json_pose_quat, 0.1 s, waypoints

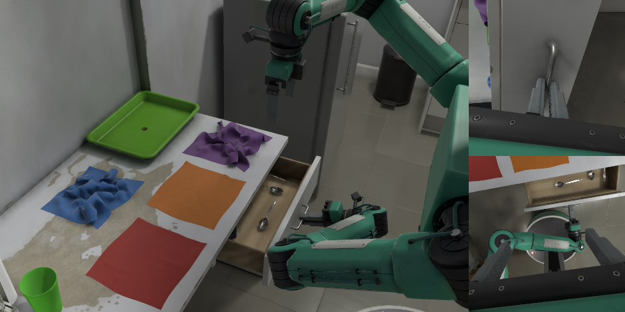R 499 -41 1122, 0 0 -100, 0 -100 0, 110. L 432 -154 667, 94 0 -34, -34 0 -94, 8. Base. Camera 235 839 1692, 31 -72 -62, -92 -40 1
{"right": {"position": [0.499, -0.041, 1.122], "rotation": [0.000, -1.000, 0.000, 0.001], "gripper": 0.110}, "left": {"position": [0.432, -0.154, 0.667], "rotation": [0.407, -0.579, 0.580, -0.404], "gripper": 0.008}, "base": [0.000, 0.000, 0.000]}

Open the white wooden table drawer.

{"right": {"position": [0.499, -0.040, 1.122]}, "left": {"position": [0.412, -0.155, 0.667], "rotation": [0.404, -0.580, 0.579, -0.406], "gripper": 0.000}, "base": [-0.001, 0.000, 0.000]}
